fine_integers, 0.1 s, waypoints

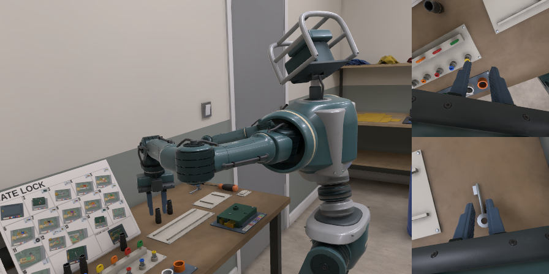R 636 -126 31, 5 51 -86, 100 -7 1, 20. L 399 387 147, 1 -1 -100, -64 -77 0, 30. Base. Camera -338 1141 595, 57 -80 -21, -82 -57 -5
63629,-12588,3067,-19996,-18610,-5574,1953,39944,38726,14723,29533,-10600,130,3047,0,0,0

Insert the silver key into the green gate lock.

63629,-12588,1267,-20100,-18510,-5586,1953,39929,38755,14730,29499,-10722,153,3047,43,25,0
